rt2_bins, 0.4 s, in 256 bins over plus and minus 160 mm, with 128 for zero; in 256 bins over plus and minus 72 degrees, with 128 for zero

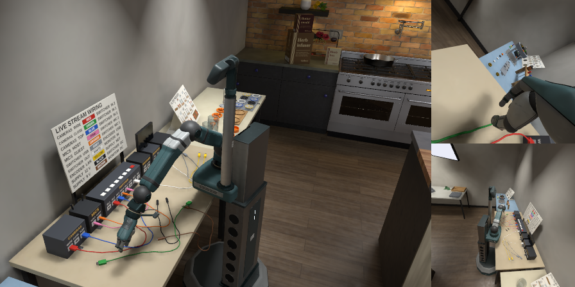R 115 702 943, 22 6 -97, -20 98 2, 13, tips 15 27 124, 15 66 126, 7 43 74. Base. Camera -773 1423 2043, 47 -75 -48, -84 -54 3

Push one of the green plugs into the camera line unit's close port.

0 91 55 130 128 142 117 245 128 130 128 129 123 128 128 128 128 128 128 128
